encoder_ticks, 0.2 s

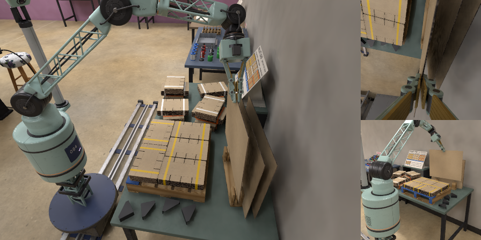R joints -13 48 55 -37 80 -76, 1029 32 538, 13 -58 -80, 99 14 6, 2. Torso joints 160. Base. Camera 939 -779 1055, -15 76 -63, 99 17 -3
1895,2592,2675,1624,2958,1188,2,160,0,0,2048

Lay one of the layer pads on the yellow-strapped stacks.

1882,2524,2775,1619,2915,1248,0,160,0,0,2048
